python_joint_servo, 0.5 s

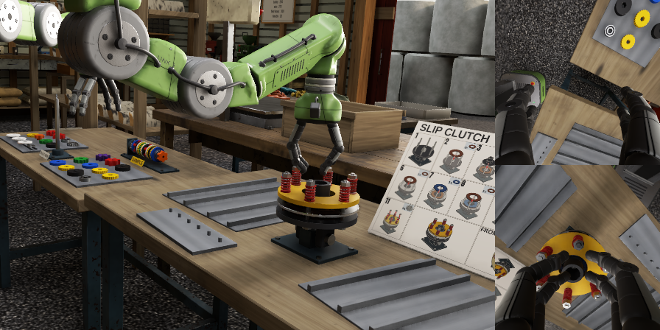R joints 18 -1 58 58 119 149 -11, 513 -338 1012, 1 -1 -100, -38 92 -1, 24, tips 18 -20 147, 18 20 146, -18 19 146, -18 -20 147. L joints 22 37 37 27 135 127 -62, 622 416 1036, 0 0 -100, 100 9 0, 126, tips 19 74 147, 18 -74 147, -18 -74 146, -18 74 147. Torso joints 820. Base. Camera -482 -799 1250, 83 52 -22, 54 -84 6
right.servo_j([0.316, -0.024, 1.006, 1.004, 2.079, 2.596, -0.198])
right.gripper.move(0.024)
right.move_thumb(0.018, -0.020, 0.147)
right.move_index(0.018, 0.020, 0.146)
right.move_middle(-0.018, 0.019, 0.146)
right.move_ring(-0.018, -0.020, 0.147)
left.servo_j([0.386, 0.653, 0.647, 0.476, 2.363, 2.209, -1.079])
left.gripper.move(0.126)
left.move_thumb(0.019, 0.074, 0.147)
left.move_index(0.018, -0.074, 0.147)
left.move_middle(-0.018, -0.074, 0.146)
left.move_ring(-0.018, 0.074, 0.147)
torso.move(0.820)
base.move(0.000, 0.000, 0.000)

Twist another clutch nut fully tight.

right.servo_j([0.322, -0.083, 1.000, 1.023, 2.148, 2.503, -0.235])
right.move_index(0.018, 0.021, 0.146)
right.move_ring(-0.018, -0.019, 0.147)
left.servo_j([0.386, 0.651, 0.649, 0.477, 2.363, 2.209, -1.080])
left.move_thumb(0.018, 0.073, 0.148)
left.move_index(0.018, -0.073, 0.147)
left.move_middle(-0.018, -0.075, 0.146)
left.move_ring(-0.018, 0.075, 0.146)
